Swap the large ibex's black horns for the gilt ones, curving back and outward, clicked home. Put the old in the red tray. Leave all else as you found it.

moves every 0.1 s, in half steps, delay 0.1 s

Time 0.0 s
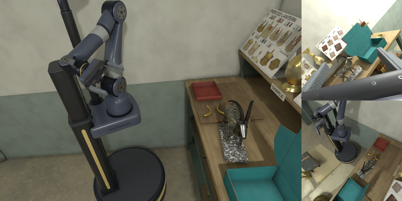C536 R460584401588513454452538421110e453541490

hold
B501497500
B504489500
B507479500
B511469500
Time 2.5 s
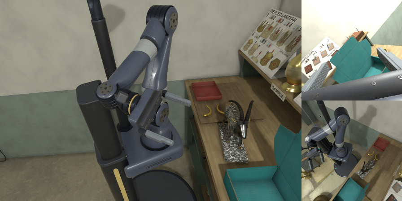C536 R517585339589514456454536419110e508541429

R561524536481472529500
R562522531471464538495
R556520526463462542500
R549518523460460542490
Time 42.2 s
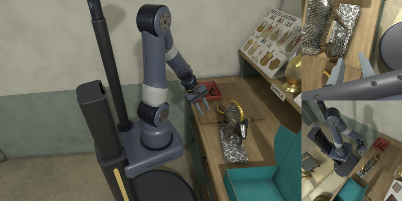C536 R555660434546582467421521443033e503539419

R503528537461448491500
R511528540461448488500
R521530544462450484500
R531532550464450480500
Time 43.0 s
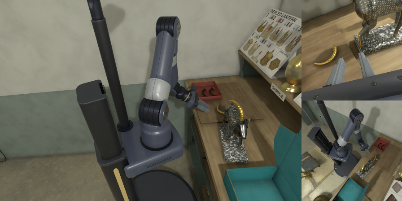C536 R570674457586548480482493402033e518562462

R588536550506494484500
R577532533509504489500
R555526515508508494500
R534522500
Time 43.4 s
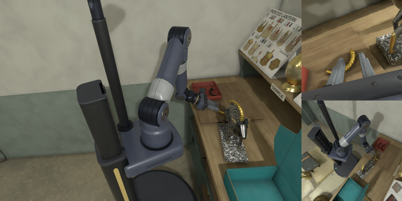C536 R586682465590541483482498402033e530574468

R518514497
R507506495
hold
hold
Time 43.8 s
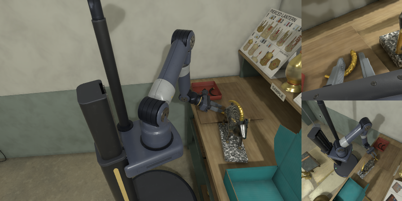C536 R588684465590541482481499402033e532576468

hold
hold
hold
R500496497
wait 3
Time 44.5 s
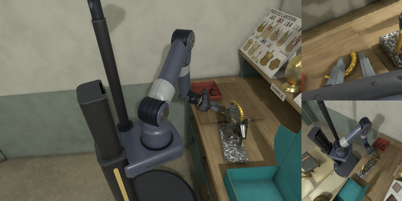C536 R588684465589541482481499402033e532576468

R512510495
R526520491502498501500
R529522490
R525520492
R522518492
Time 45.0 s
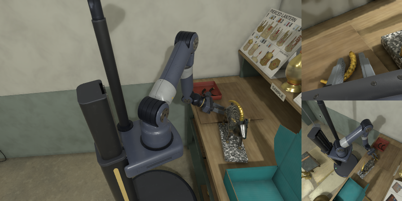C536 R594688464589542483482500402033e538580467

R519514493
R515510494
R511506496
R505502497
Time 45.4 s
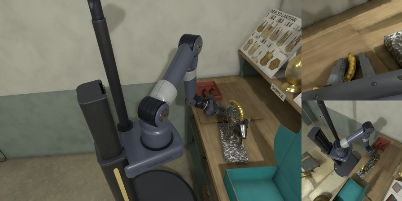C536 R598691463589542483482499402033e541582467

hold
hold
R500498497500500500467
hold
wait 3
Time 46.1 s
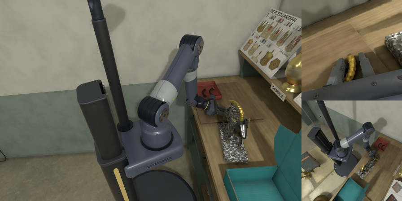C536 R598691463589542483482499402033e542582466

hold
hold
hold
hold
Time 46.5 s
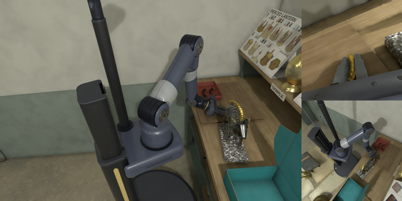C536 R598691463589542483482499402015e542582466

hold
R501468498501500498500
R501432498501502496500
R504398498495508491500
R510378498485514487500
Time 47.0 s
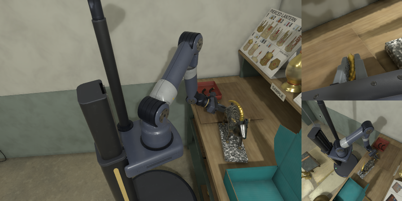C536 R598681463590540482481500402015e537572462

R512374492476526491500
R513378485473536498500
R508388475477542509500
R505396463482546519500
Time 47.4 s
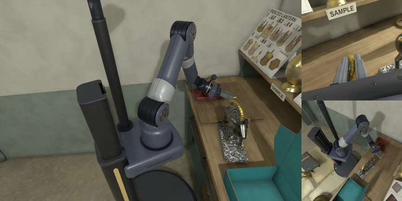C536 R601654461585531457460484410015e528560453

R500408448490544531500
R496418436497544541500
R490430424503542549500
R487442416509538552500
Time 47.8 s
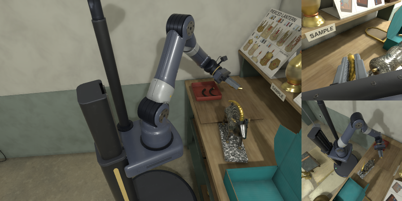C536 R601635449556546431440465428015e526551441

R485452412518534554500
R482460412522530555500
R479468412529524556500
R478474411535520555500
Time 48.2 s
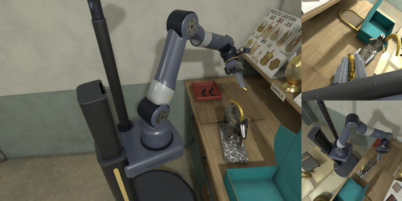C536 R597626431513571431442449437015e527546426

R479478412540518549500
R478484414547516547500
R478488417552512544500
R481494419554508538500
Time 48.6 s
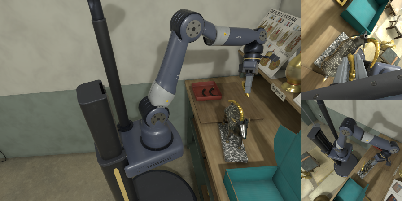C536 R593621412475588459452452426015e530545413

R483502418554510529500
R483510418550512524500
R484526435537510521500
R489538457523508516500
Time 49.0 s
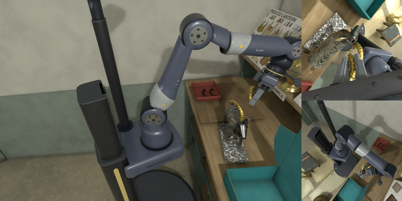C536 R589623394454589497454474415015e536548401

R492536478511504512500
R495524493
R497512500
hold
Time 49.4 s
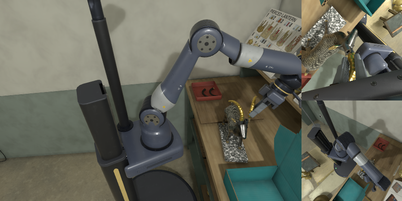C536 R588630390448585505454477414015e540551398

R500498500
hold
hold
hold
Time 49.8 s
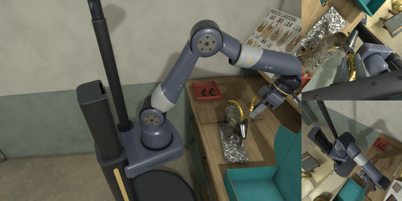C536 R588630390448585505454477414015e540551398

hold
R499500502
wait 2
R497498500
hold
R494500501
R490502502502500501500
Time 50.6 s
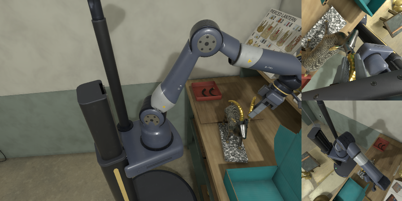C536 R588630391448585505454477414015e540551398

R490504502
R493506502
R496506502
R497506500
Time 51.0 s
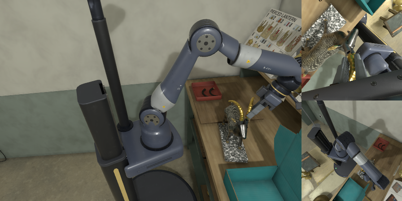C536 R587631391447585505454477414015e540551398

R498506499
R498506499
R500504500
R500504500
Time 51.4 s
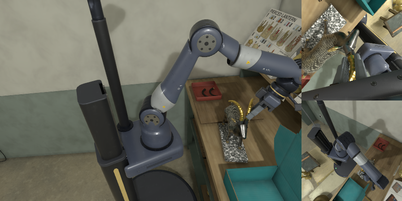C536 R587633391447585505454477414015e540551398

hold
hold
hold
R498502499
R498506499
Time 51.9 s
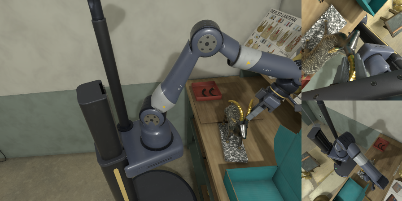C536 R587633391447585505454477414015e540551398

R498508499
R500510500
R500510500
R500512500
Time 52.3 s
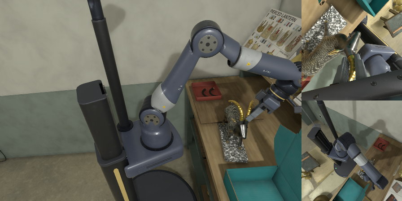C536 R587635391447585505454477414015e541552398

R499514502
R500516500
R500516500
hold
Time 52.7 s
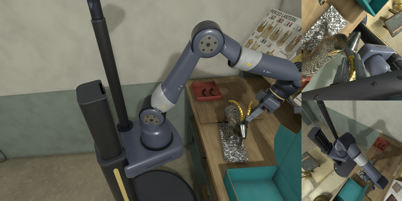C536 R587635391447584505454477414015e542552398

R500514500
R500510500
R500504500
R500500500
R500498500
hold
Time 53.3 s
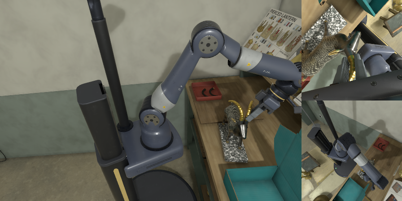C536 R587635391447585505454477414015e541552398

hold
hold
hold
R500496500
hold
hold
hold
R498498499500500500500
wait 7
R498498499500500500518
hold
hold
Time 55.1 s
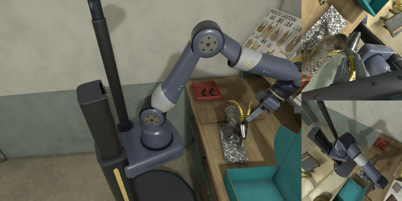C536 R587635391447585505454477414017e541552398

hold
R502494501
R517470498500500497500
R529442496499500492500
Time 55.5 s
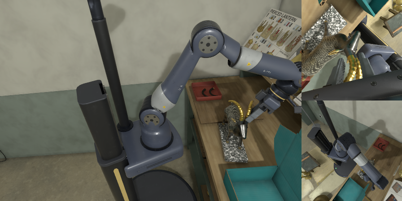C536 R587634391447585505454477414033e541552398

R522420495496500471500
R501412496494498451514
R466418500493496440500
R441436508493496437522
